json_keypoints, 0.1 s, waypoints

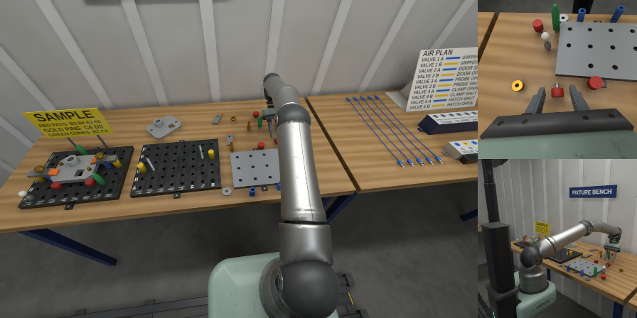R 623 -111 55, -59 -10 -80, -17 99 1, 48. Base. Camera 8 141 666, 62 -7 -78, -12 -99 0
{"arm": {"points": [694.0, -99.5, 150.8, 628.4, -144.6, 54.8, 616.9, -77.8, 55.2]}, "base": [0.0, 0.0, 0.000]}

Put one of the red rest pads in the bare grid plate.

{"arm": {"points": [694.5, -101.7, 130.3, 629.5, -146.9, 34.0, 617.8, -80.2, 34.4]}}
